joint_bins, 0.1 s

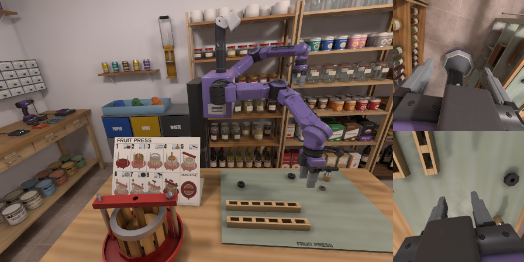R joints 92 -16 -73 94 114 -87 115, 455 -500 111, 0 0 -100, -22 98 0, 47. L joints 131 38 60 85 -24 -110 87, 544 215 368, 0 0 -100, 22 -98 0, 94. Torso joints 836. Base. Camera 199 -1191 625, -25 88 -40, 97 24 -7

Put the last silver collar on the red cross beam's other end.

127 124 130 119 125 130 140 129 129 128 128 127 129 127 128 255 126 128 128 128
